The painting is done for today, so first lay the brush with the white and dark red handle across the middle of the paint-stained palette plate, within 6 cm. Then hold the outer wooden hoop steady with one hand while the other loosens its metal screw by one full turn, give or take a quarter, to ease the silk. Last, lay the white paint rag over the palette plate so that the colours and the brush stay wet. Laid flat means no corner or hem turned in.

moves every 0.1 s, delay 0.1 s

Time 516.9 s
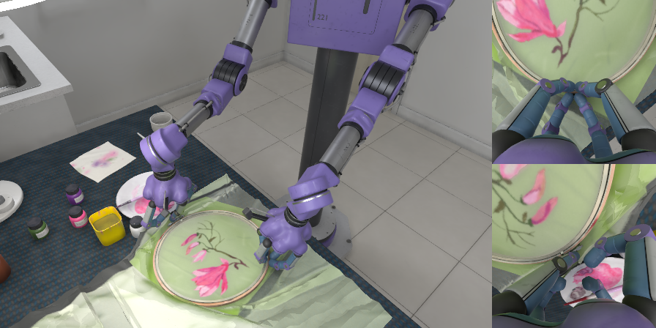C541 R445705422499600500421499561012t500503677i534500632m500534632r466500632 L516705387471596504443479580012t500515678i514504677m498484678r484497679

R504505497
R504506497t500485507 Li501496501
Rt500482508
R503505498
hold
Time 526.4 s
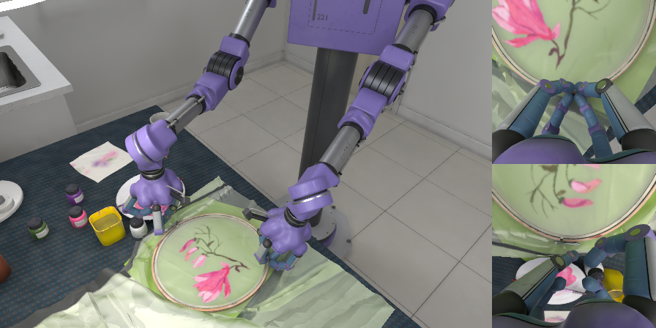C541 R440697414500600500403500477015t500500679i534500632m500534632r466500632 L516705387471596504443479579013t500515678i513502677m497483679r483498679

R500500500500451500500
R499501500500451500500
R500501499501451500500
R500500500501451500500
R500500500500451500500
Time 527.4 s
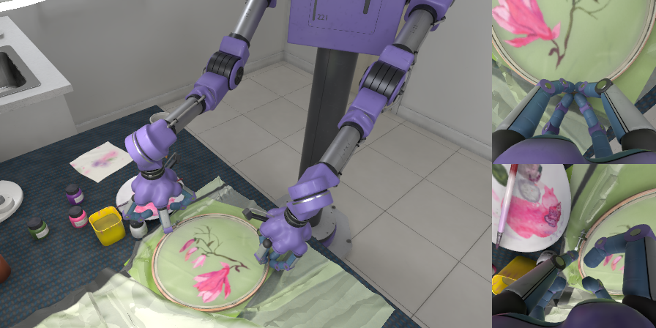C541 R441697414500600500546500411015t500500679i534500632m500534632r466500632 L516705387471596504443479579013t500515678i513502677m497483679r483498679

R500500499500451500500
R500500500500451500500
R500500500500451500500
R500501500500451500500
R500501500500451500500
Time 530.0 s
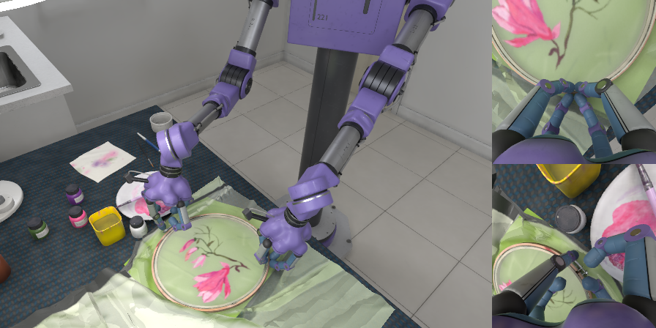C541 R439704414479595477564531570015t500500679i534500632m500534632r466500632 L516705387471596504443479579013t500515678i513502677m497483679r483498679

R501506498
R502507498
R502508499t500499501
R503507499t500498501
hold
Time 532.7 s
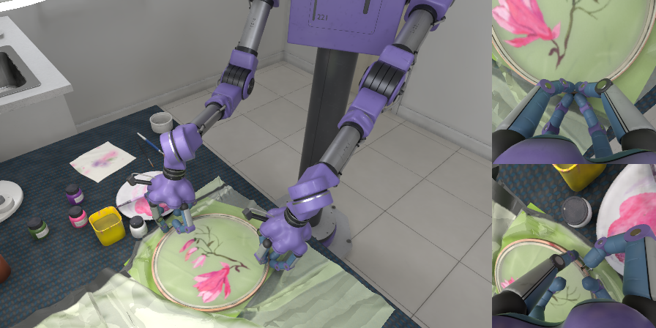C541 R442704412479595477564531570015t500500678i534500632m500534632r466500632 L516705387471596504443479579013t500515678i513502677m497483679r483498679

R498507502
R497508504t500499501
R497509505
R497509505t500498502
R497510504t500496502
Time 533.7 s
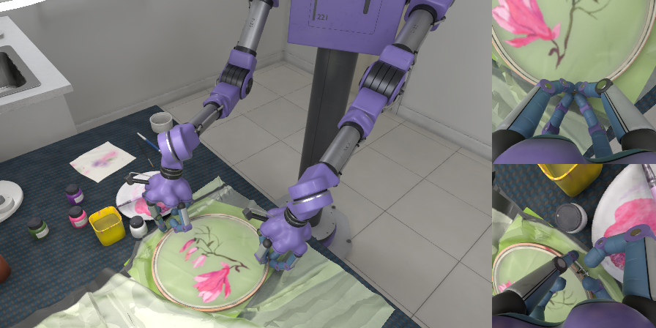C541 R439706414479595477564531570015t500500679i534500632m500534632r466500632 L516705387471596504443480579013t500515678i513502677m497483679r483498679

R501506500
R501507500
R502508499t500497501
hold
R502508500
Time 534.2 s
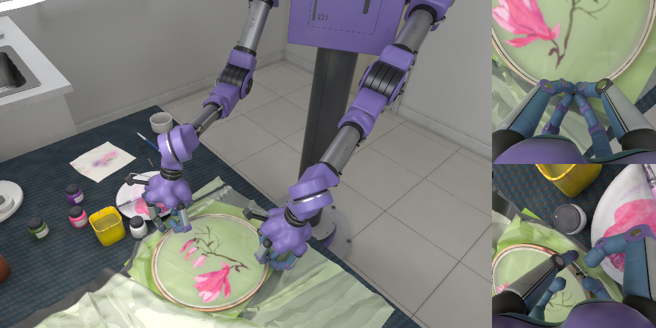C541 R439706414478595477564532570015t500500678i534500632m500534632r466500632 L516705387471596503443479579013t500515678i513502677m497483679r483498679

Rt500498501
hold
Rt500499501
R501504501
R500500502
R499496502t500498501
R499492501t500499501
R502490498t500500501
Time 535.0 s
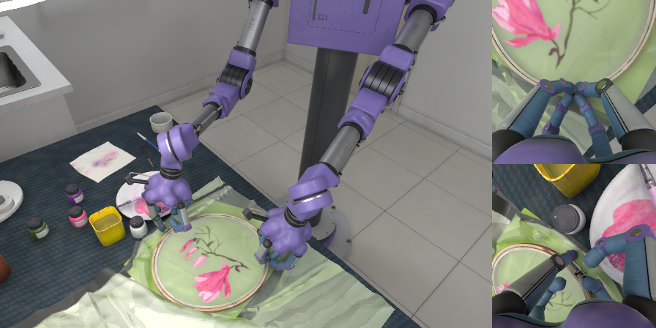C541 R439705415479595477564531570016t500499679i534500632m500534632r466500632 L516705387471596504443479579013t500515678i513502677m497483679r483498679

R504490496t500502499
R506493494
R507496493t500501499
R507500493
R505501495
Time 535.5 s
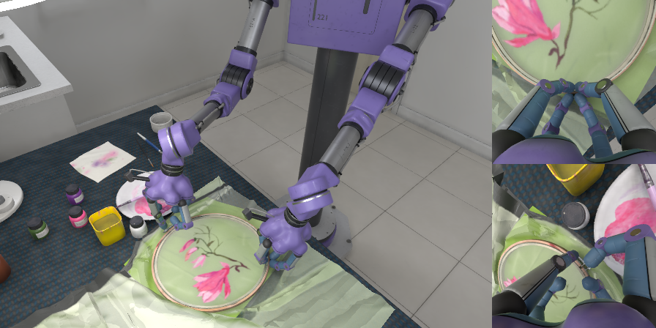C541 R441701412479595477564531570015t500500679i534500632m500534632r466500632 L516705387471596504443479579013t500515678i513502677m497483679r483498679

R503501497
hold
hold
hold
R498501502
R496502503
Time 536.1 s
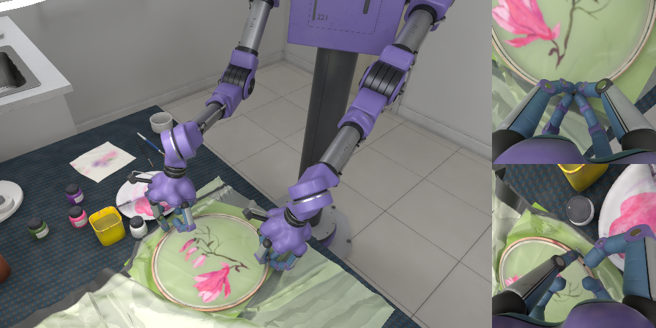C541 R443701411479595477564531570015t500500679i534500632m500534632r466500632 L516705387471596504443479579013t500515678i513502677m497483679r483498679

R495504504
R495505504
R496506503
R498506502
R500507501
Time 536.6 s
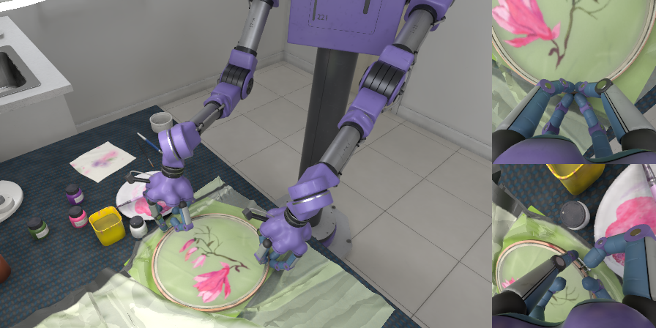C541 R441703413479595477564531570015t500500679i534500632m500534632r466500632 L516705387471596504443479579013t500515678i513502677m497483679r483498679

R501507500
R501508501
R502510501
hold
hold
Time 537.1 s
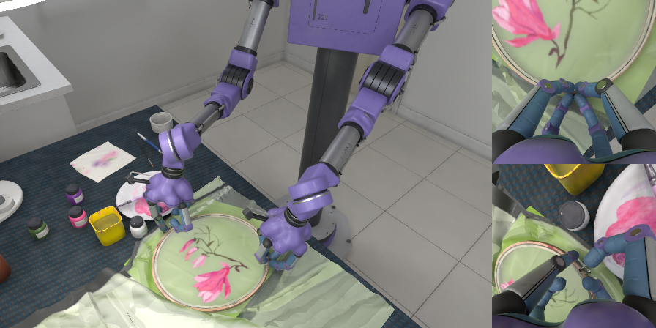C541 R440704413478595476564532570014t500501678i534500632m500534632r466500632 L516705387471596503443479579013t500515678i513502677m497483679r483498679

R502511502
R502512502
R503514502t500498501
R503515502
R503516502
R503517502
Rt500497502
Rt500496502
R504517503
hold
Rt500496502
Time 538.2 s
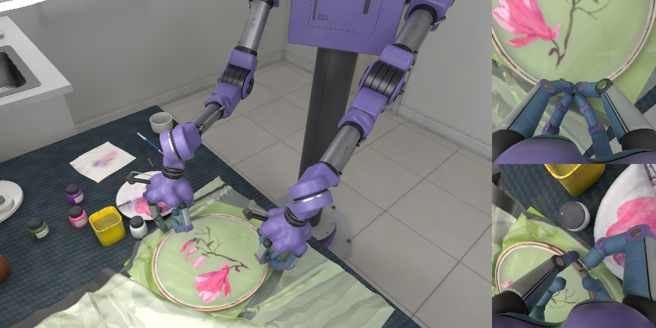C541 R440704413478594476564533570014t500501678i534500632m500534632r466500632 L516704387471595503443480579013t500515678i513502677m497483679r484498679

R503518503t500496502
hold
R503519504
R502521504
R503522504 L500506503
R503523504
hold
Rt500496503
hold
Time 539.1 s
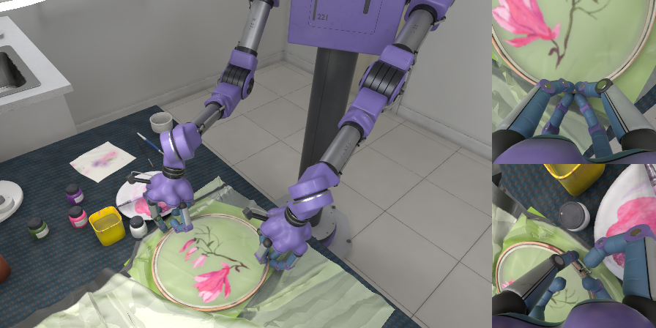C541 R440704413478594475564534569014t500501678i534500632m500534632r466500632 L516704387470595503443479579013t500515678i513502677m497483679r484498678

Rt500495503
R503524505t500494503
hold
R502523505t500493503
R501523505
R501523506
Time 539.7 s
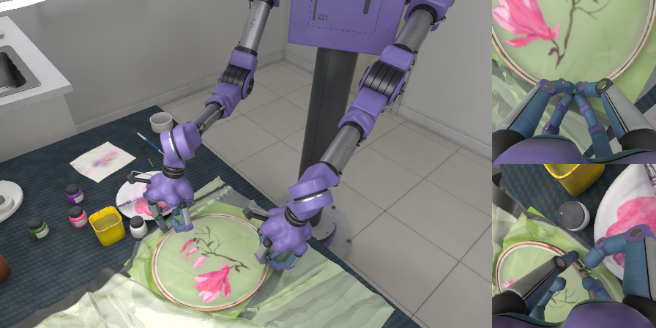C541 R440704413478594475564534569014t500501678i534500632m500534632r466500632 L516704387470595503443479579013t500515678i514502677m497483679r484498678

R501522506
R500522506
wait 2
R500522506t500495503
R499522507
R498521507
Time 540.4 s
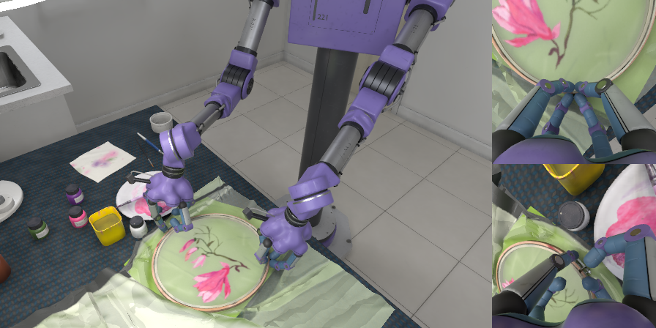C541 R440704413478594474564534569015t500500678i534500632m500534632r466500632 L516704387470595503443479579013t500515678i514502677m497483679r484498678

R498521508t500494504
hold
R497521508
Rt500492504
Rt500495502
Rt500496502
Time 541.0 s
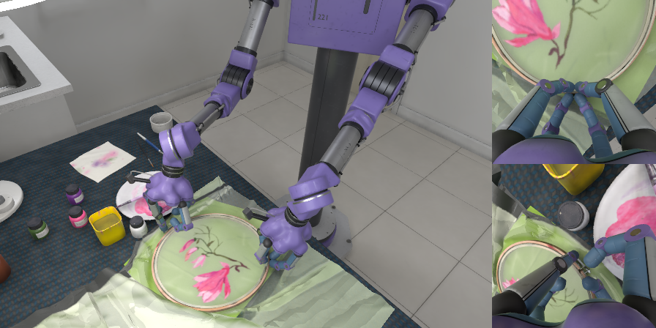C541 R441704413479594474564533569014t500501679i534500632m500534632r466500632 L516704387470595503443479579013t500515678i514502677m497483679r484498678

Rt500496502
Rt500493503
R499518506
R501516503
R501512502
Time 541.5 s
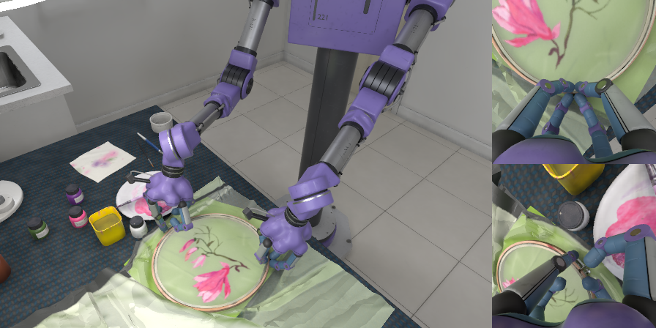C541 R441704413479594474564533569015t500500679i534500632m500534632r466500632 L516704387470595503443479579013t500515678i514502677m497483679r484498678

R500508502
R499504501
R499501500 L499506503
R498500501t500497502
R498499501
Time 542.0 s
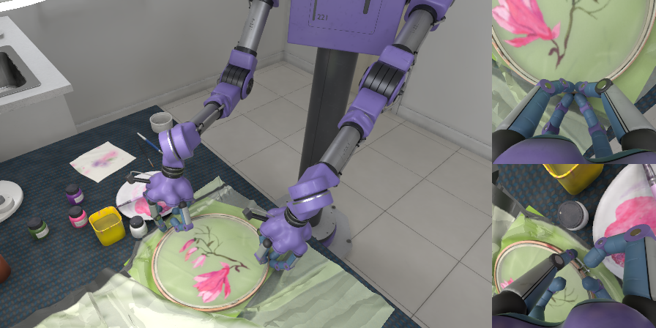C541 R441704413479595477564531570019t500496680i534500632m500534632r466500632 L516705387471596504443479579013t500515678i513502677m497483679r484498678

R498500501
R499501500t500504498 L500505503r502502500
R499502500t500505497
R500502500
R500503500
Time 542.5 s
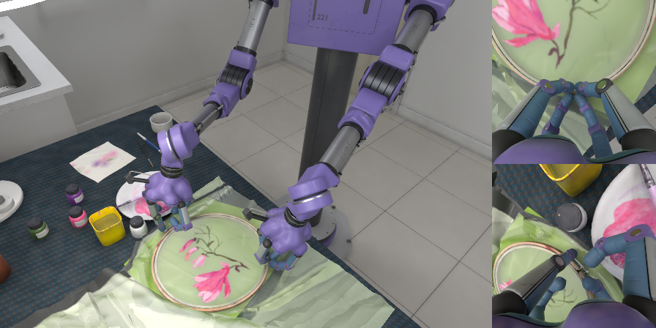C541 R440704414479595477564531570017t500498680i534500632m500534632r466500632 L516705387471596504443479579013t500515678i513502677m497483679r484498679

Lr501502499
hold
R501501500
Rt500501500
Rt500501500
R500501499
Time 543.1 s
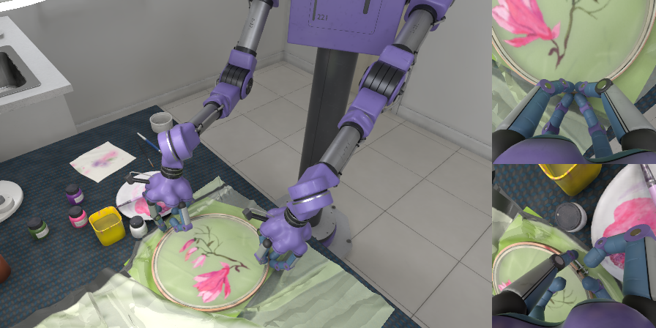C541 R440704414479595477564531570016t500499679i534500632m500534632r466500632 L516705387471596504443479579013t500515678i513502677m497483679r484498679

R501502499
R501503499
R501504499
R502505499
hold
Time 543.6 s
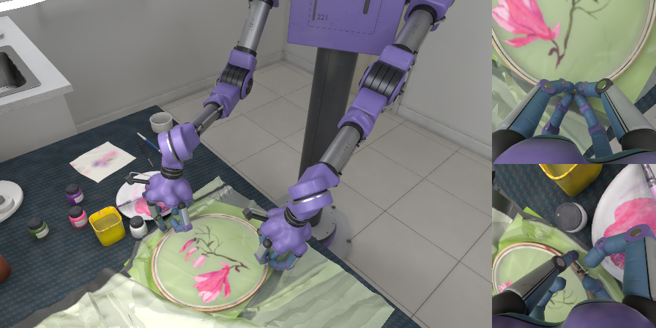C541 R440705414479595477564531570014t500500679i534500632m500534632r466500632 L516705387471596504443479579013t500515678i513502677m497483679r484498679

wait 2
R502506500
R503508500
R503510500
R504512500t500499500
R504513500
R504512500t500499500
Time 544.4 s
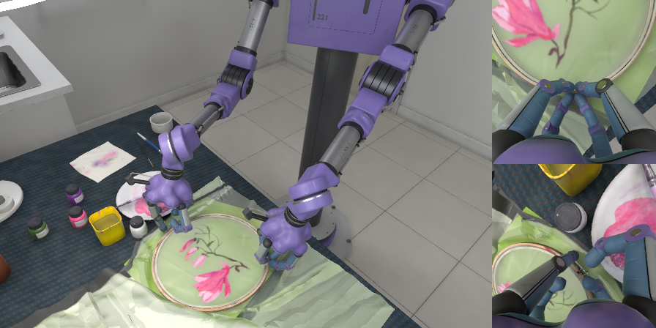C541 R440706414478595477564532570014t500501679i534500632m500534632r466500632 L516705387471596504443479579013t500515678i513502677m497483679r484498679

R505512500
hold
hold
R502508501
R500505503
R498501503
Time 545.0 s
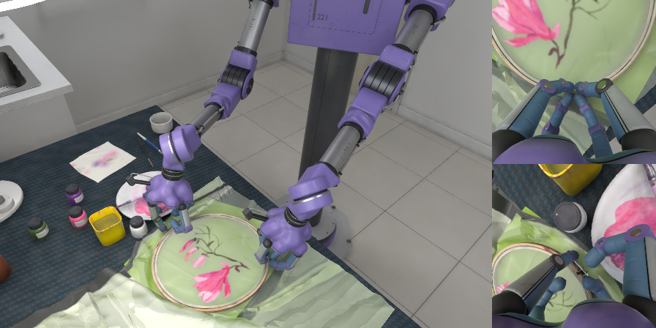C541 R440706414478595477564532570015t500500678i534500632m500534632r466500632 L516705387471596504443479579013t500515678i514502677m497482679r484498679

R497497502
R498493500
R500489498
R504490495
R507492493
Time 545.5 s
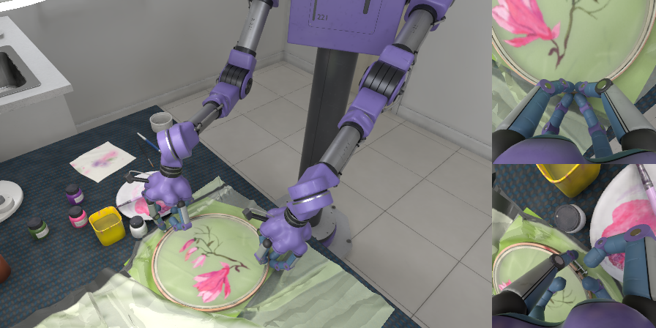C541 R440703414479595477564531570016t500499679i534500632m500534632r466500632 L516705387471596504443479579013t500515678i513502677m497483679r484498679

R508496493
R507499493
hold
hold
hold
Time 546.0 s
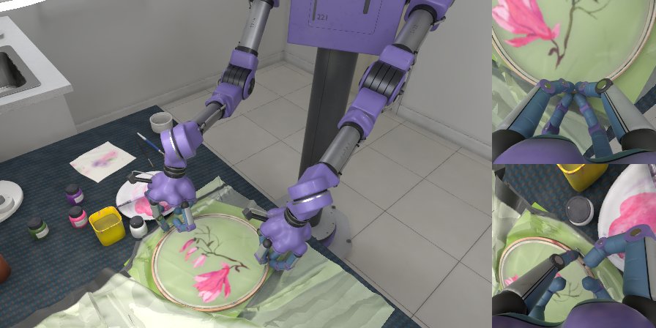C541 R443701411479595477564531570015t500499679i534500632m500534632r466500632 L516705387471596504443479579013t500515678i513502677m497483679r484498679

R499502500
R498504500
R497506501
R497507502
R498507503
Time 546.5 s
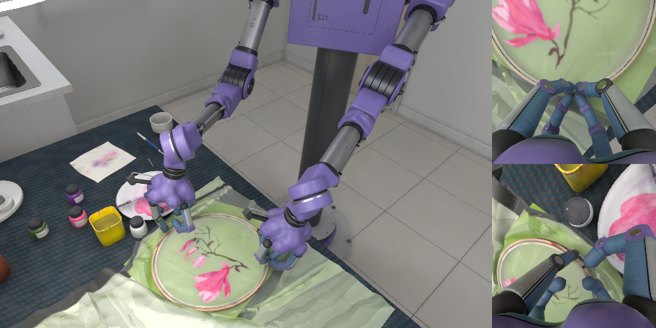C541 R442703411479595477564531570015t500499679i534500632m500534632r466500632 L516705387471596504443479579013t500515678i513502677m497483679r484498679

R498507502
R498508503t500501500
R498510504
R498512506
R497515507t500499501
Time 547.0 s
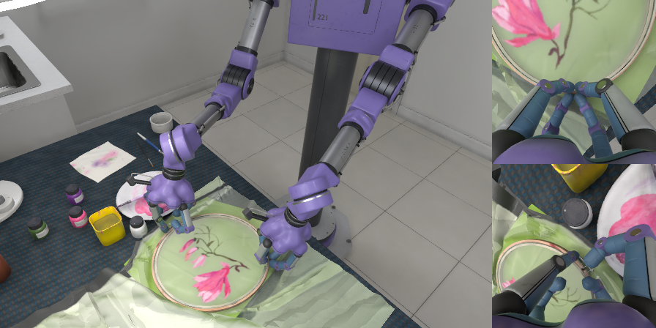C541 R441704412479595476564532570014t500501678i534500632m500534632r466500632 L516705387470595504443479579013t500515678i514502677m497483679r484498678

R497516507t500498501
R498517507t500497502
R498518507t500496502
R499518507
Rt500496502
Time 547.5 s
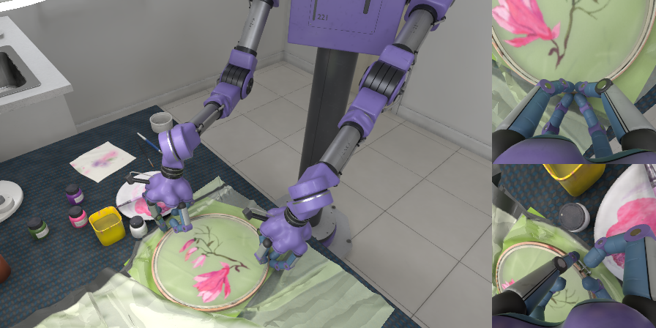C541 R440704413478594475564533570012t500503677i534500632m500534632r466500632 L516705387470595504443479579013t500515678i514502677m497483679r484498678

Rt500495503
R500518505t500494503
hold
Rt500495502
Rt500493503
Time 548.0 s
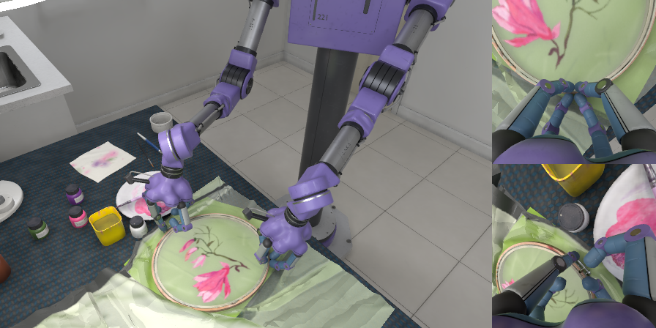C541 R440704413479594475564533570013t500502678i534500632m500534632r466500632 L516705387470595504443479579013t500515678i514502677m497483679r484498678

R501515504
R501512503
R501507502t500495503
R500502501
R500498501
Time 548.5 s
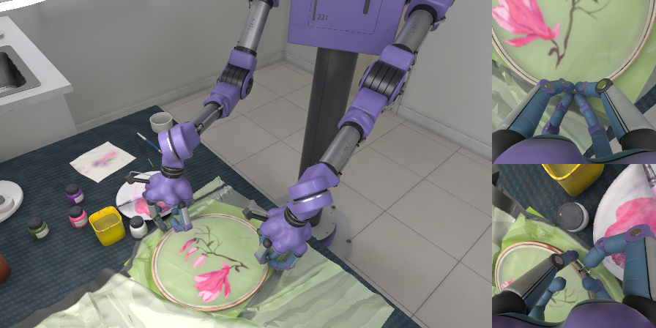C541 R440704413479595476564532570015t500500678i534500632m500534632r466500632 L516705387471596504443479579013t500515678i513502677m497483679r484498678

R500495500t500496502
R503493497t500501500
R505494495t500503499
R506497494t500504498
R505499494
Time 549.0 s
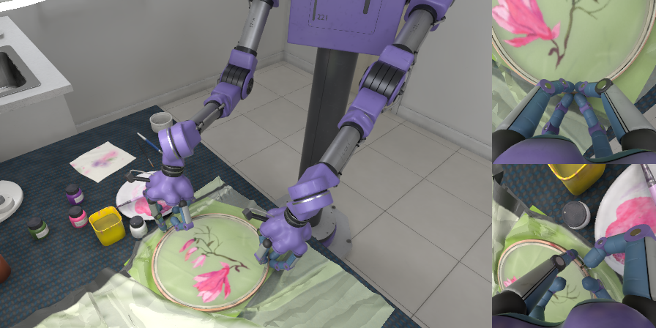C541 R441701412479595477564531570017t500498680i534500632m500534632r466500632 L516705387471596504443479579013t500515678i513502677m497483679r484498678

R503500496
R501500499
hold
hold
R498502501
R497504503
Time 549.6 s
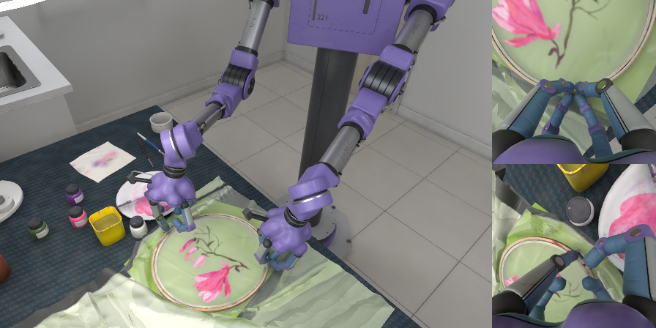C541 R443701411479595477564531570015t500500679i534500632m500534632r466500632 L516705387471596504443479579013t500515678i513502677m497483679r484498678

R497506503
R498506502
R498507501
R499506501
R499507502
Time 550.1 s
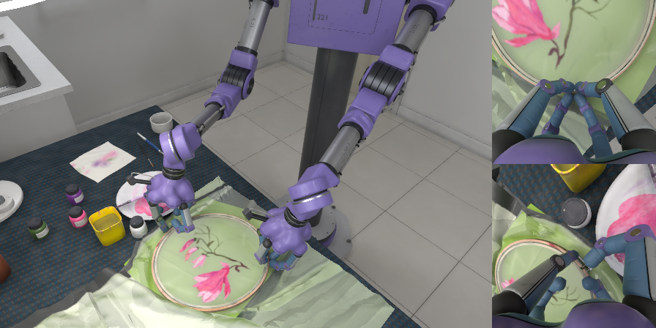C541 R442704412479595477564531570015t500500679i534500632m500534632r466500632 L516705387471596504443479579013t500515678i513502677m497483679r484498678

R499509503
R499511504
R498512505
Rt500498501
hold
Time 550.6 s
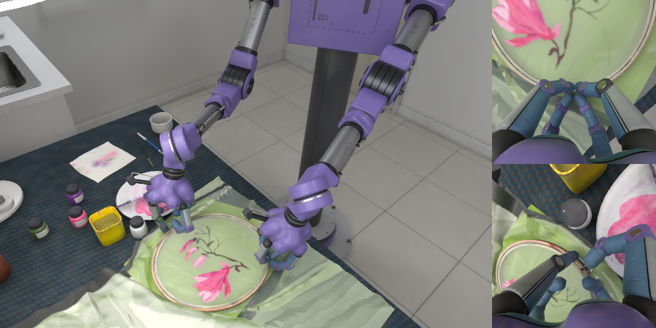C541 R441704412479595476564532570014t500501678i534500632m500534632r466500632 L516705387470595504443479579013t500515678i514502677m497483679r484498678

R499512505t500497502
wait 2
R498513505
Rt500496502
R497513506
hold
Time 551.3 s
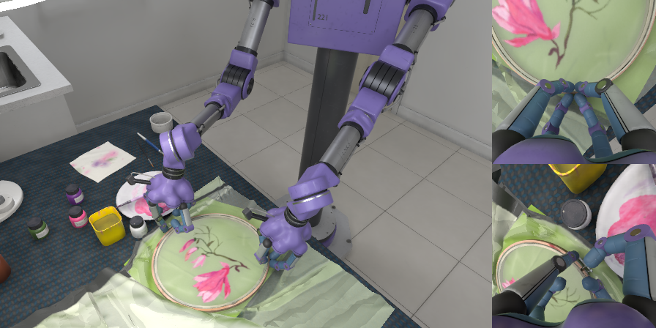C541 R441704412479595476564532570013t500501678i534500632m500534632r466500632 L516705387471595504443479579013t500515678i513502677m497483679r484498678

hold
Rt500495503
hold
hold
R501510502t500494503
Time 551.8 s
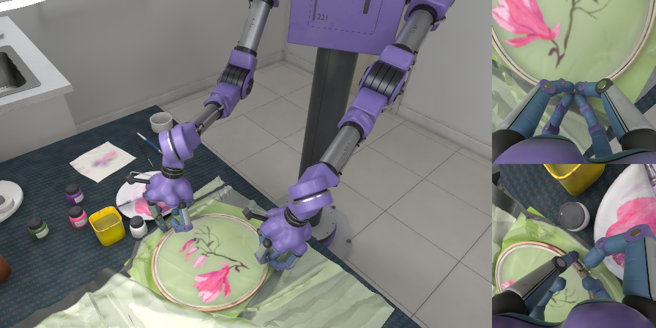C541 R440704413479595476564532570014t500501678i534500632m500534632r466500632 L516705387471595504443479579013t500515678i514502677m497483679r484498678

R501507502
R500503501t500494503
R500499500t500494503
R500496499t500495502
R501494499t500498500
R503494497t500503498
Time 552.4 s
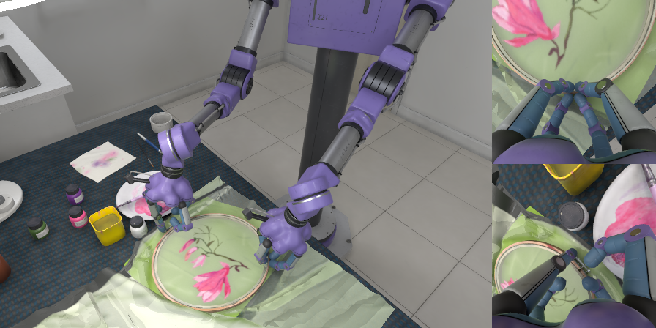C541 R440703413479595477564531570020t500495681i534500632m500534632r466500632 L516705387471596504443479579013t500515678i513502677m497483679r484498678

R504497496t500505498
R505498495t500504498
R504500496
hold
hold
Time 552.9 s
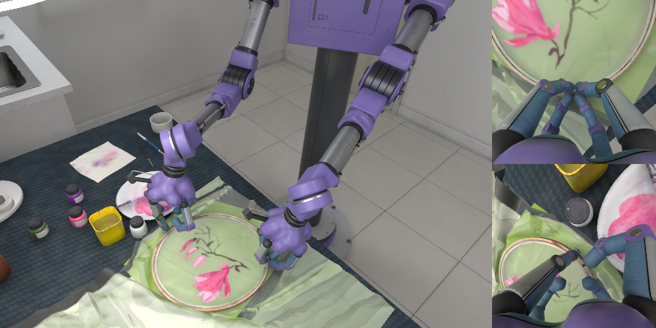C541 R443701411479595477564531570015t500500679i534500632m500534632r466500632 L516705387471596504443479579013t500515678i513502677m497483679r484498678

hold
R501500504
R502501508
R503503510
R504504510
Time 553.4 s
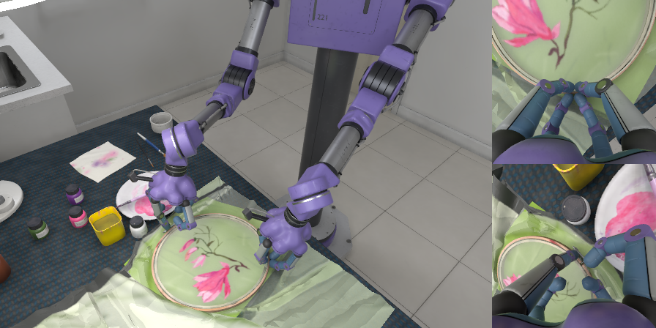C541 R443701413479595477564531570015t500500679i534500632m500534632r466500632 L516705387471595504443479579013t500515678i513502677m497483679r484498678

R503504507
R501506504
R500507502
R500507501
R500508501
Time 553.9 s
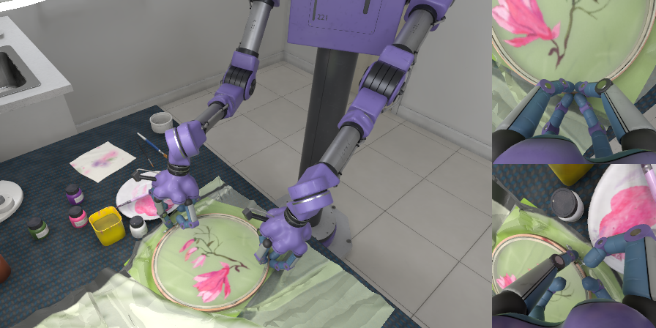C541 R444704416479595477564531570015t500500679i534500632m500534632r466500632 L516705387471595504443479579013t500515678i513502677m497483679r484498678

R500511501
R501513502t500500501
R501515503t500500501
Rt500498501
Rt500498501
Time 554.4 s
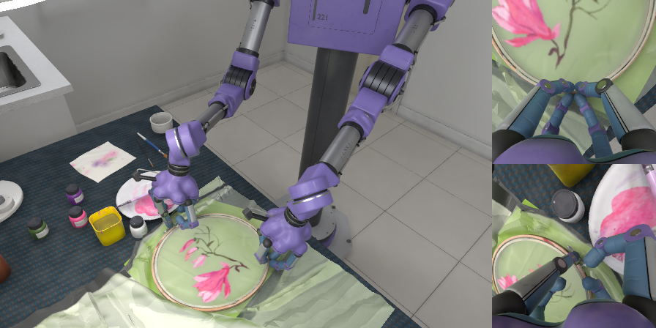C541 R444704416478595476564533570012t500503678i534500632m500534632r466500632 L516705387470595504443479579013t500515678i514502677m497483679r484498678

hold
Rt500496502
hold
R501516504
R500516505t500495502
hold
Rt500495503
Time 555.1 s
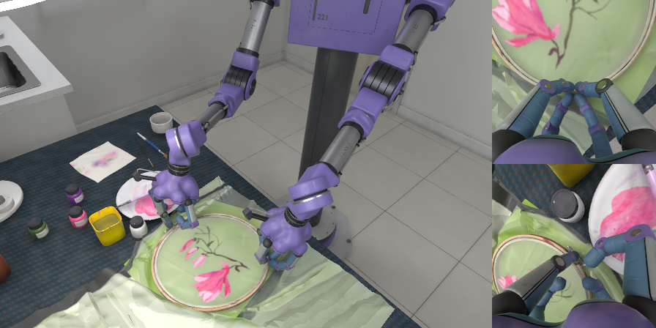C541 R444704416478594476564533570014t500501678i534500632m500534632r466500632 L516705387470595504443479579013t500515678i514502677m497483679r484498678

Rt500497502
Rt500496502
Rt500495503
hold
R499516505t500495503
